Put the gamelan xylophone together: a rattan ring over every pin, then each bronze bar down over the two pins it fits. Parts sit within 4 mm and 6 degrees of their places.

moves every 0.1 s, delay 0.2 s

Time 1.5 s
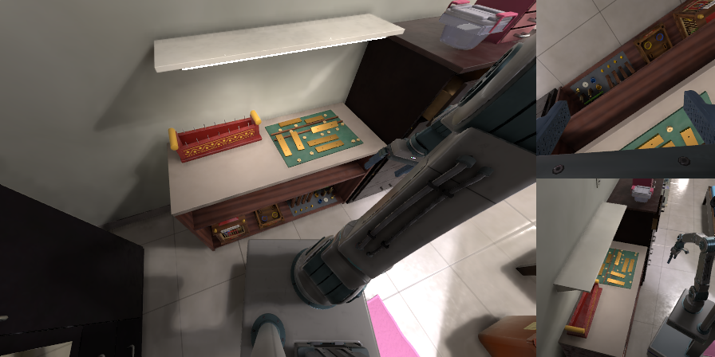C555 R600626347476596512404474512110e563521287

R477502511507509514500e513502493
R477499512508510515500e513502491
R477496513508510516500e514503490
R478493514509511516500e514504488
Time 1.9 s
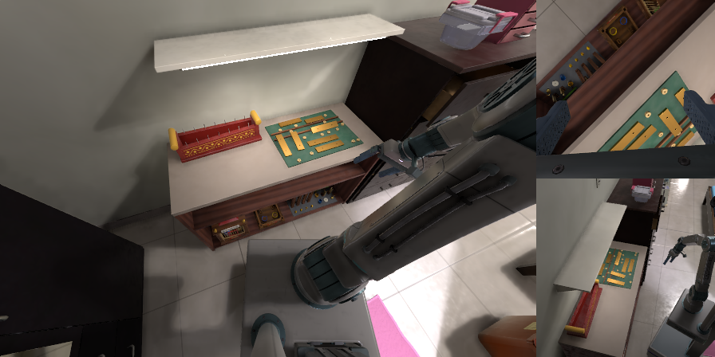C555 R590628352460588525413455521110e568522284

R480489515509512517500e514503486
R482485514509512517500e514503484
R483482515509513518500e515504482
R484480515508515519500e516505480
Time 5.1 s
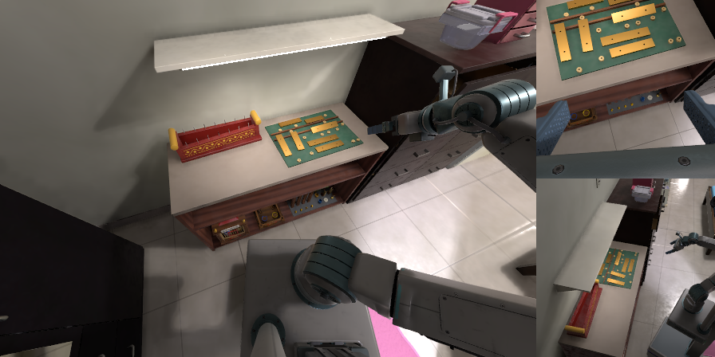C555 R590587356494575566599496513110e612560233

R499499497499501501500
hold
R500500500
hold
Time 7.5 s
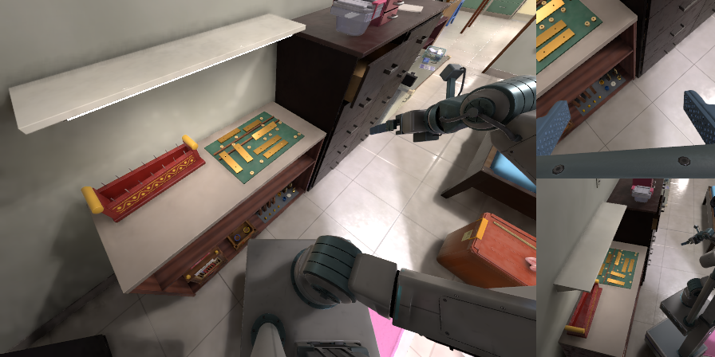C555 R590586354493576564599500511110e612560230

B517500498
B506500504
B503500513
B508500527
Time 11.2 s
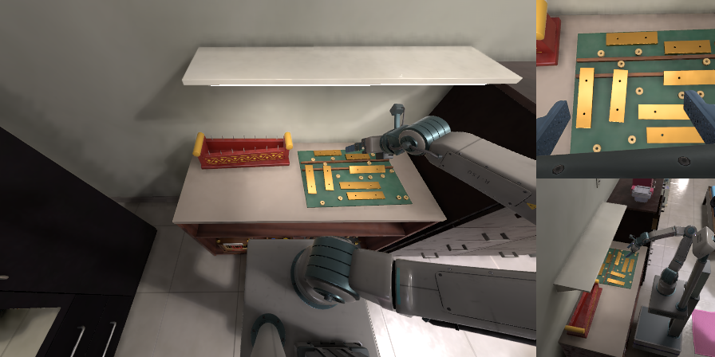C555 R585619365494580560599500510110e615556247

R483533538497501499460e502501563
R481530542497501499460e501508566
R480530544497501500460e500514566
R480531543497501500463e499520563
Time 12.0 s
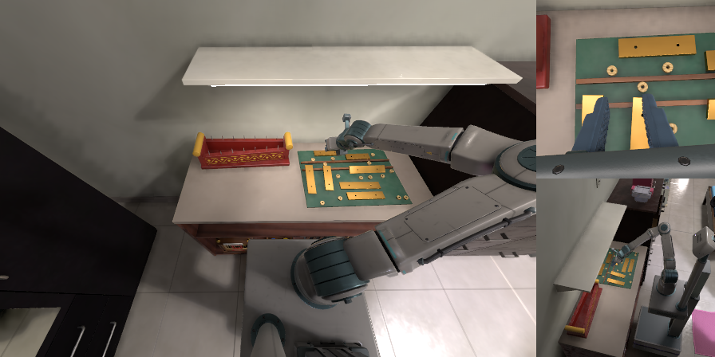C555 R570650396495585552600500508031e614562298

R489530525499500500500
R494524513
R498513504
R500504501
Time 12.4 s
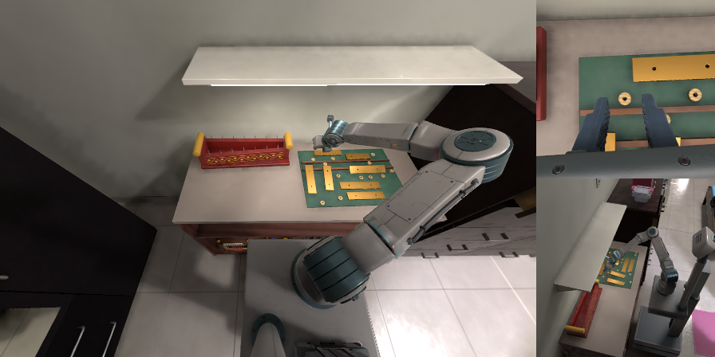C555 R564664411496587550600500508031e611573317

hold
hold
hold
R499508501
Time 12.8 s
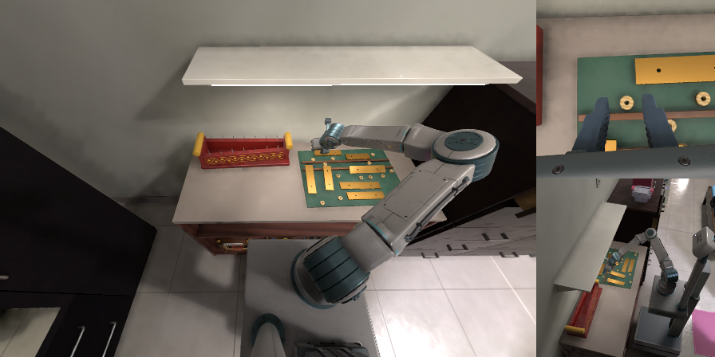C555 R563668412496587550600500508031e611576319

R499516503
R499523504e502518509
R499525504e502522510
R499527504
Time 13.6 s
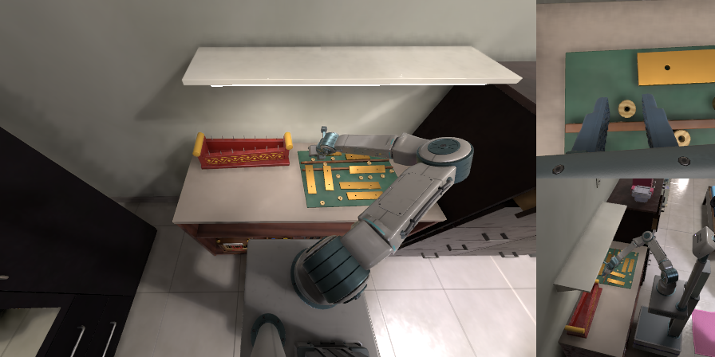C555 R562683414496587550600500508031e611587325

hold
hold
hold
hold
R500501500
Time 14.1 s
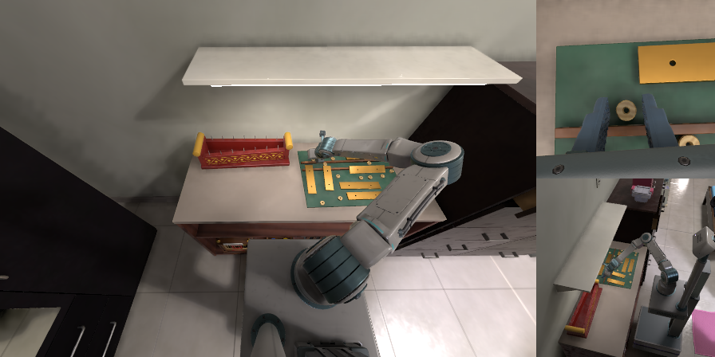C555 R562688415496587550600500508031e611590326

R500504500
R499506500
R499506500
R500505499
R500505499
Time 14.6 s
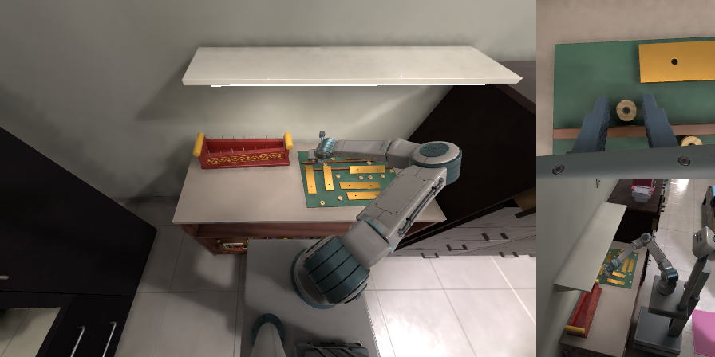C555 R562689415496587550600500508031e611591327

R500506500
R500500500
hold
hold
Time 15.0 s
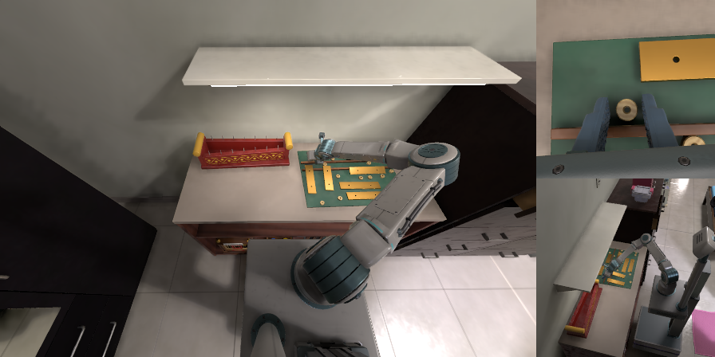C555 R562690415496586550600500508031e611593327

hold
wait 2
R500499500
R500499500500500500486
R500499500
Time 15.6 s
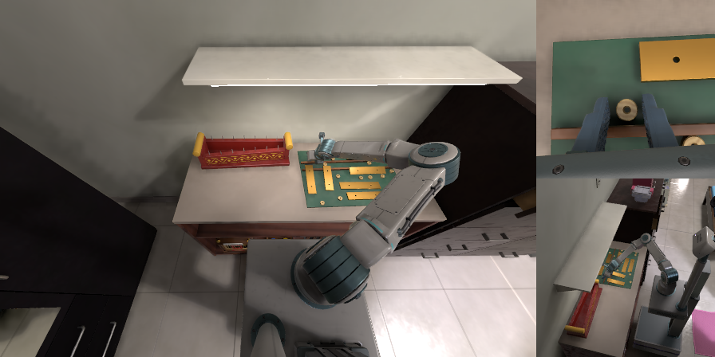C555 R562690415496587550600500508031e611592327

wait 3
R500500500500500500497
hold
hold
R500488500
R500474500
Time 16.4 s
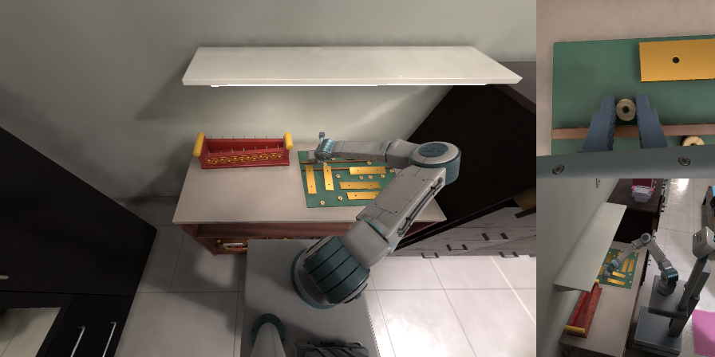C555 R562690415496587550600500508019e611592327

R500459500e497470491
R500450500e496464487
R499445500e495463485
R495445500e493466487
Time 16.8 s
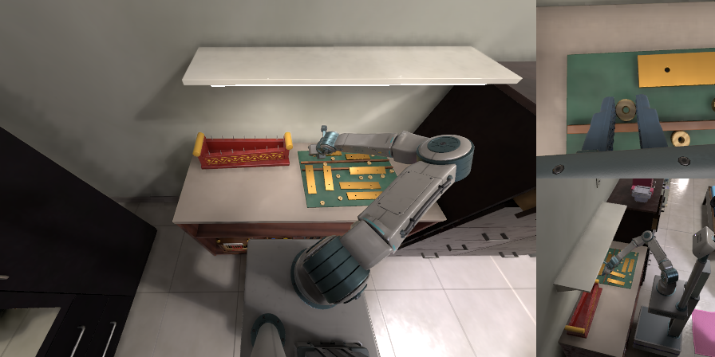C555 R562677415496587550600500508019e610584325

R482453501e488472495
R467464502e483479505
R453480503e477486516
R447492503e473493524
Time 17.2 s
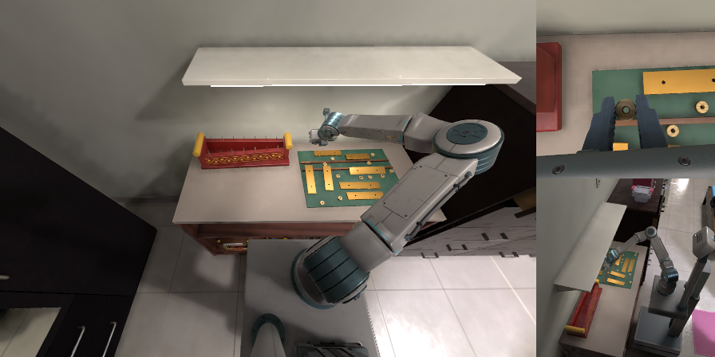C555 R557656415496587550600500508019e607570320

R444499503e472498527
R444500503e470500528
R444499503e468501527
R444499503e466502526
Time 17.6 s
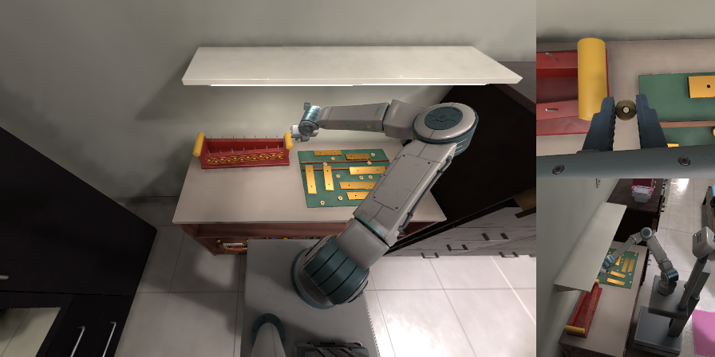C555 R535652416496587550600500508019e596566328

R444499503e465504526
R444499503e463504525
R444499503e462505523
R445499502e460507521
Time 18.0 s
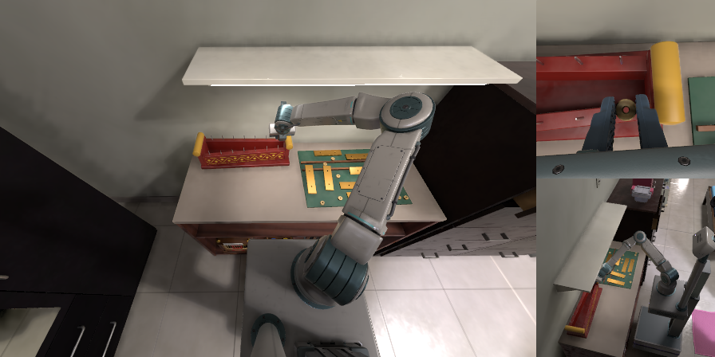C555 R511652417496587550600500508019e582567339

R445498502e459508519
R444498503e457508517
R444498503e456510516
R444499503e455511514
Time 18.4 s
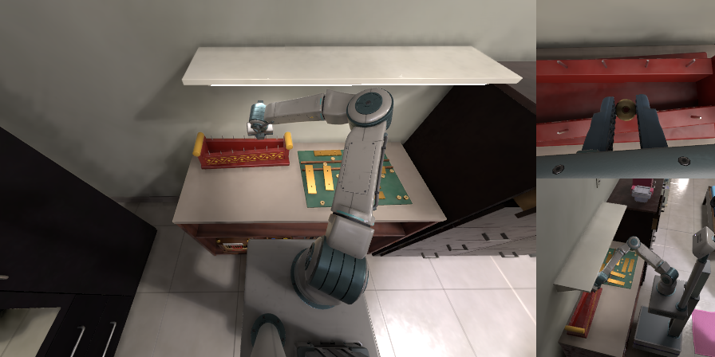C555 R488651418496587549600500508019e565569348

R445499503501501501500e454511511
R445499502e452513509
R446498502e452514506
R448498503e453513503
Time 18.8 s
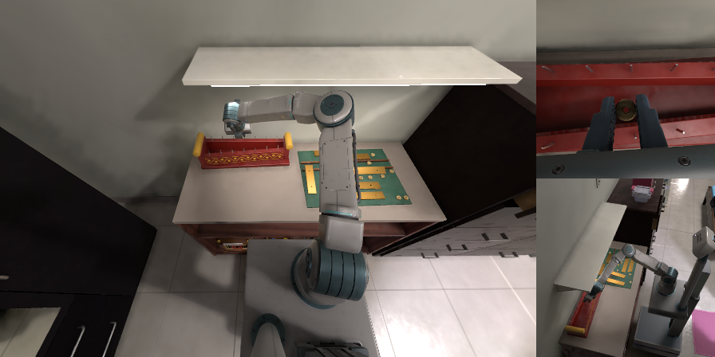C555 R464651419496587550600500507019e546574354

R459499502e462511501
R471499501e473509500
R486499501
hold
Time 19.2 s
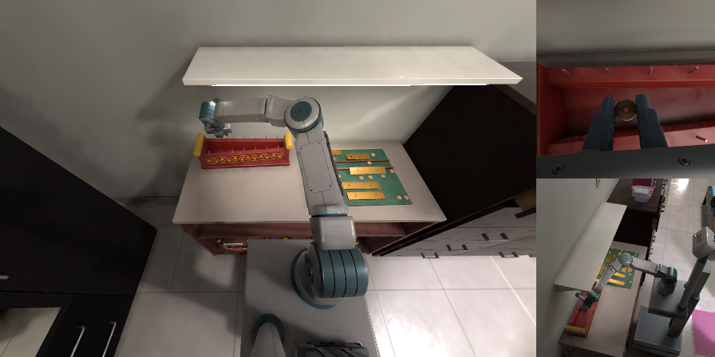C555 R445651419497587550600500507019e527579356

hold
hold
R494500492500499500500
R487500484500497500500
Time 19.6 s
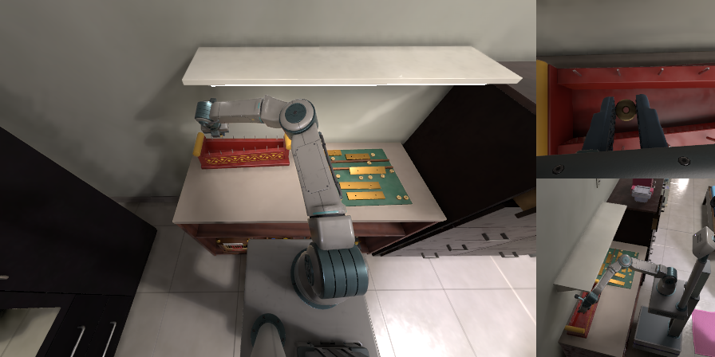C555 R442651419496587550600500507019e523581356

R478500473500495500500
R472502467500494500500
R471508466500493500500
R475514470500493500500
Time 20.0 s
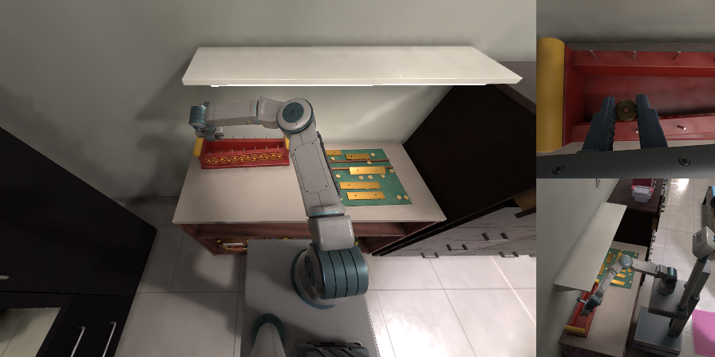C555 R435651411494587550599500512019e521580355

R485518481500495500500
R493517492500497500500
R499511499
hold
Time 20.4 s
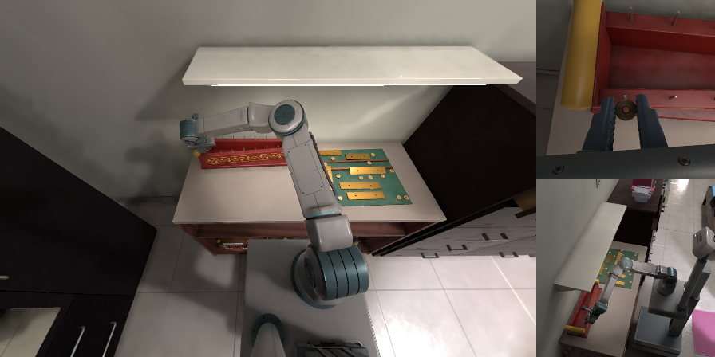C555 R427657401490586549598500521019e516580354

hold
hold
R500500501
R499501503
R499502505
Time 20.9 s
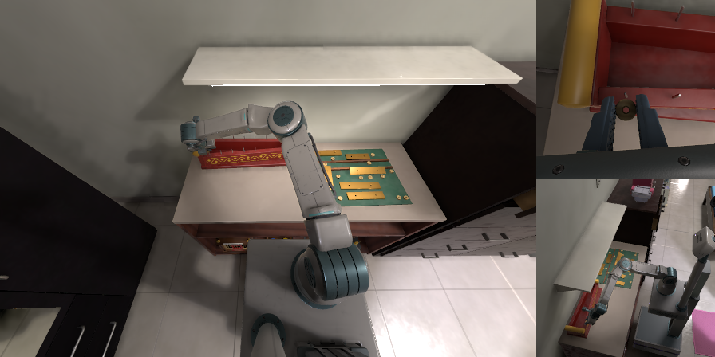C555 R427659401489586549598500521019e515581354

R499502506e500507502
R500502505
R500501505
R499501506
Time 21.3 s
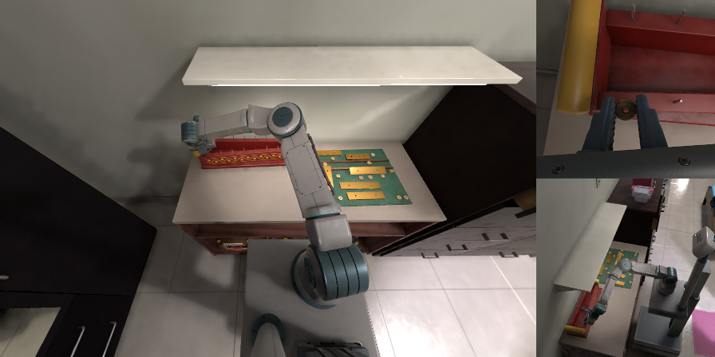C555 R426659402489586549598500521019e515583354

R499503504
R500506501
R500506500
R500505500
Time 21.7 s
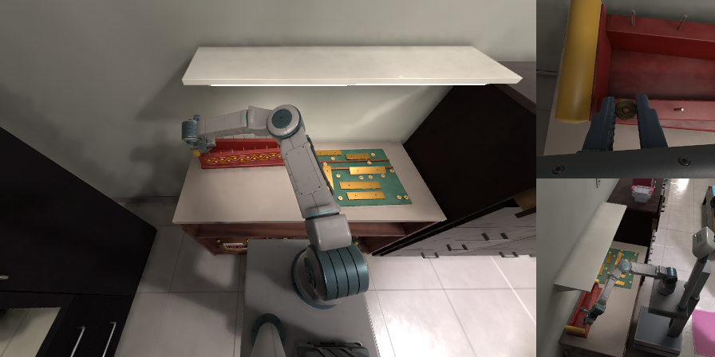C555 R426660404489586549598500521019e514585355

R500505500
R500506500
R500506500
R500505500
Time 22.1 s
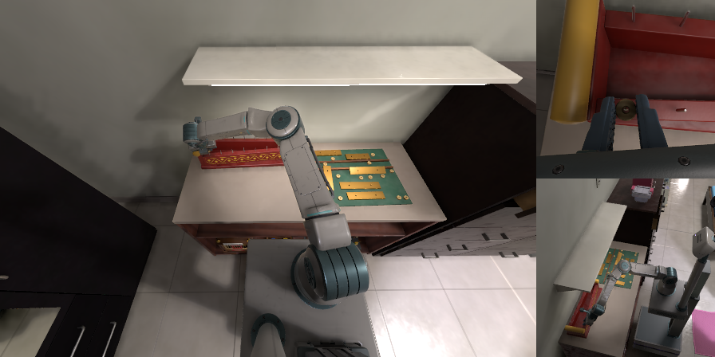C555 R426663405489586549598500521019e514586355

R500505500
R500506500
R501506501
R501506501
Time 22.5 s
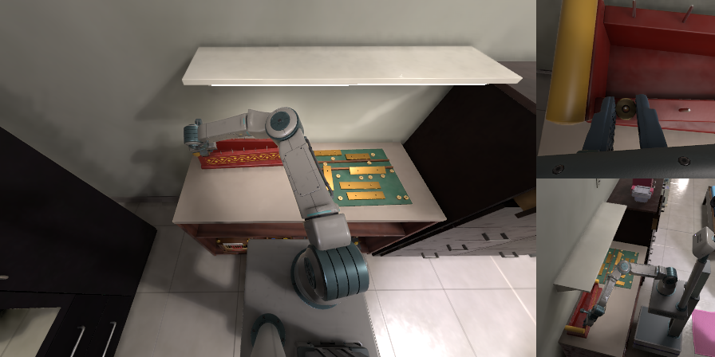C555 R426665405489586549598500521019e513587355

R500506500
R500506500
R500505500
R500505500
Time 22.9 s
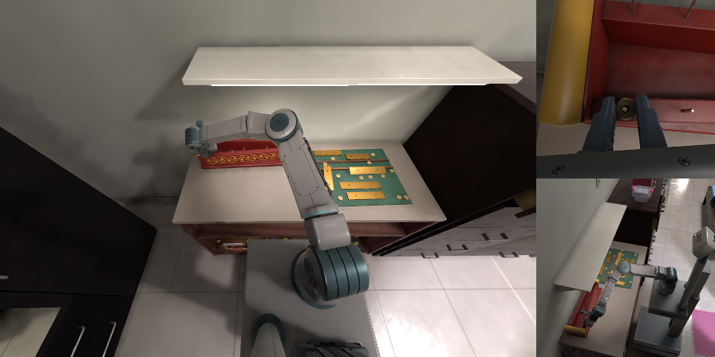C555 R426668405489586549598500521019e513589355

R500505500
R500505500
hold
R500500500
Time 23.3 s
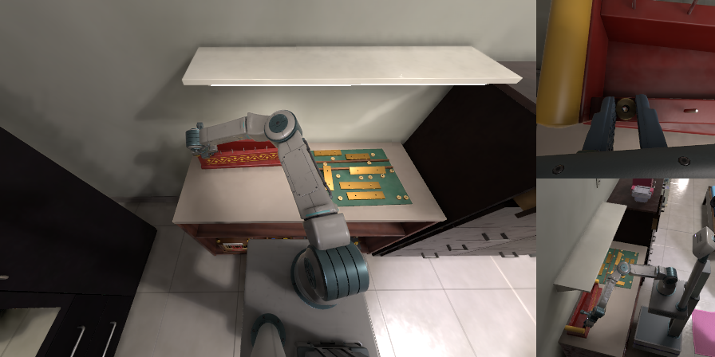C555 R426670405489586550598500521019e513589356

hold
hold
hold
hold
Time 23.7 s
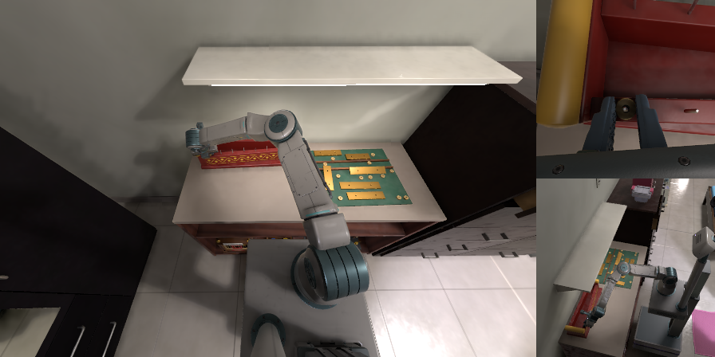C555 R426669405489586549598500521019e513589355

hold
R500501500500500500513
hold
R501500500
hold
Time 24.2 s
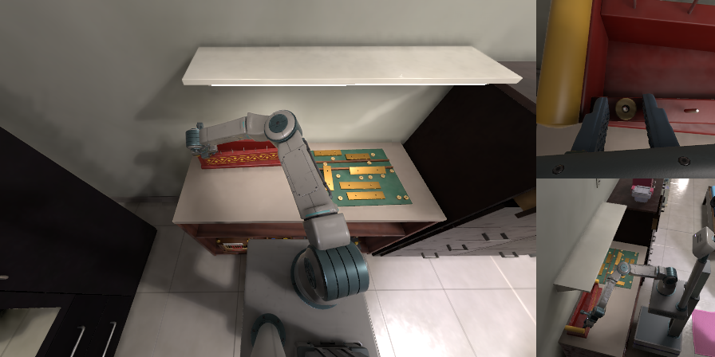C555 R426670405489586549598500521032e513589356

R500498500
R500488500
R501476500
R510465501
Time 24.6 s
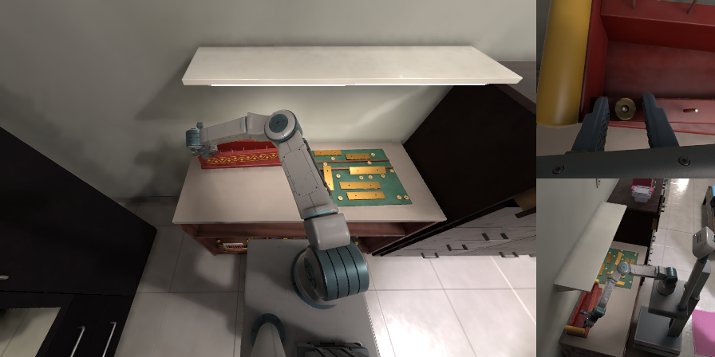C555 R426669405489586549598500521032e513589355

R521462501
R537472502
R549486502499501500500e544482501
R555497503e549486500
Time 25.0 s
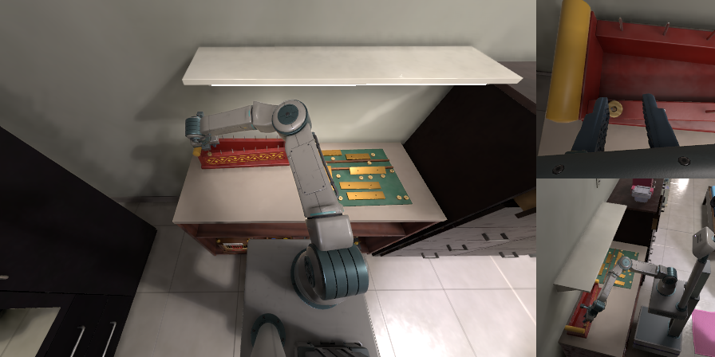C555 R432655405489586549598500521032e518581354

R555499504500501500500e547487498
R555500503500501499500e545487495
R555500503500502499500e544488492
R555501503499502500500e544490490
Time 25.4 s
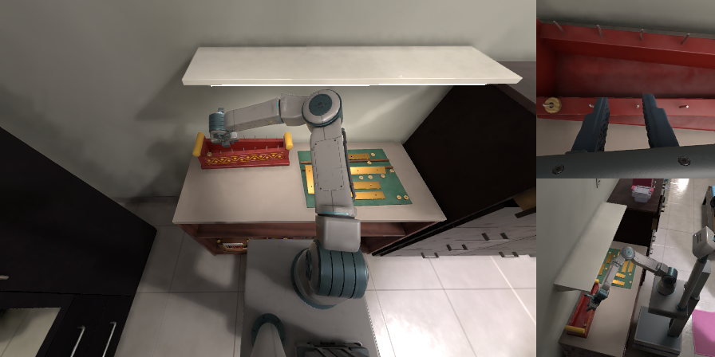C555 R455653407490586550598500520032e538574354

R556500503499502500500e544490488
R556500503e542491486
R555500504500502500500e540492484
R555500504e539493482
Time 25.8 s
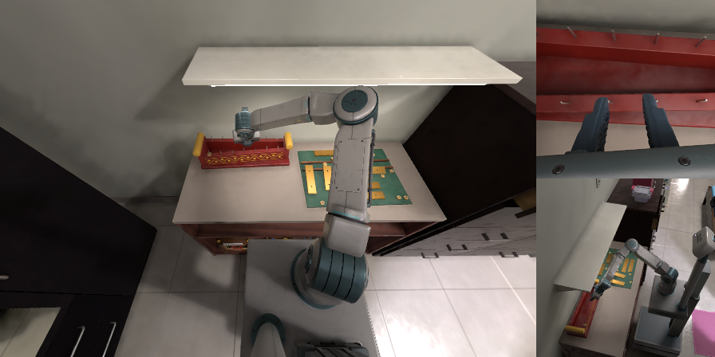C555 R478653408491587549599500517032e557569350

R555500503500502500500e538493481
R555500503500502499500e536494480
R555500503500502499500e535496479
R555500503500502500500e534497477
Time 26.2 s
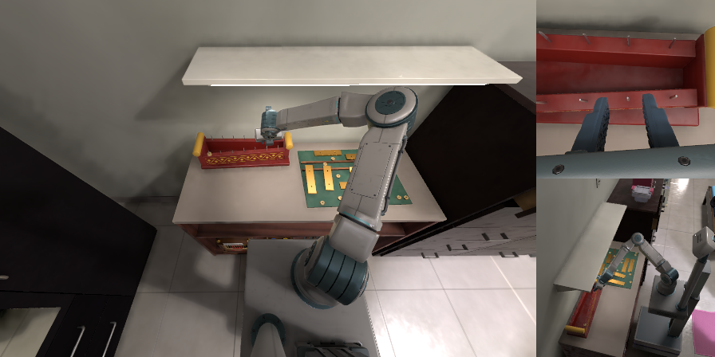C555 R501653410493587550599500514032e574566343

R556500503500502500500e532497476
R556500503500502500500e530498476
R555501503500502500500e528500477
R555504503499502500500e526503478
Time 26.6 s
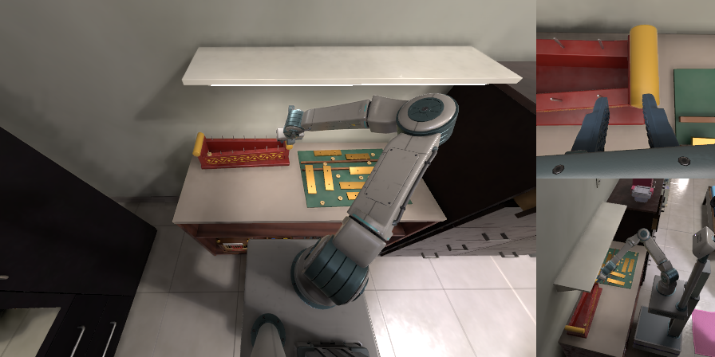C555 R525653412494586550599500512032e588564333

R555507503499502500500e524506480
R554510504500502500500e524509481
R553514503e523512483
R552517503500502499500e522515485
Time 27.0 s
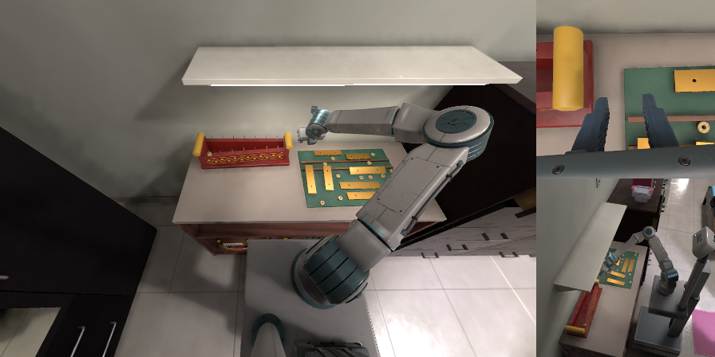C555 R548655413495587549600500509032e600565324

R551519503
R551521503500501500500
R550523503500501500500
R546527503e517525492
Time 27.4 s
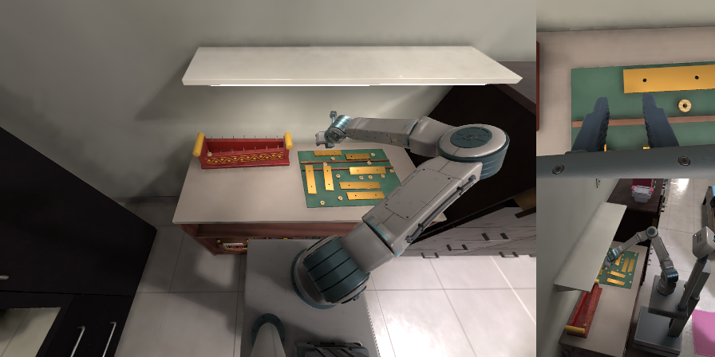C555 R570663415497587549600500507032e609571317

R539530502500501500500
R526529501
R513523500
R503513500
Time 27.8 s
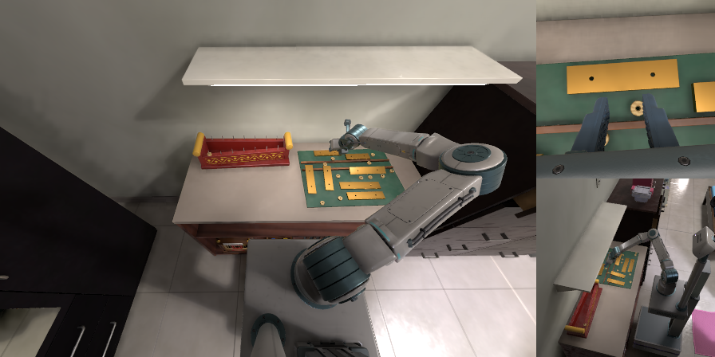C555 R587673416497587549600500506032e616581314

hold
hold
R499500500
R500502500
R500508501
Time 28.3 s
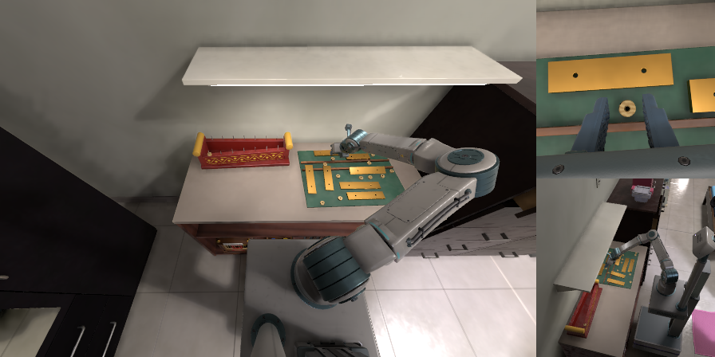C555 R590679416497587549600500506032e618585315

R500515502
R499518501
R500517500
R500515500
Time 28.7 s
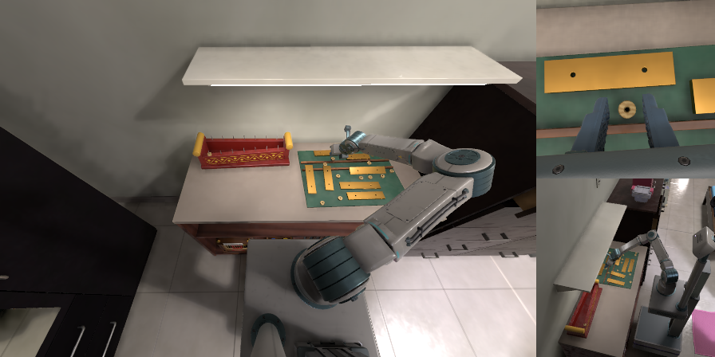C555 R590682417497587549600500506032e618587316

R500513500
R500508500
hold
hold
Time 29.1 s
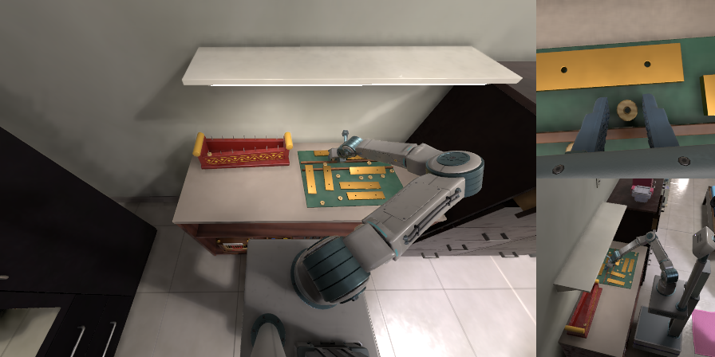C555 R590689417497587549600500506032e618591318

hold
R500500500500500500485
Re502503498
hold
hold
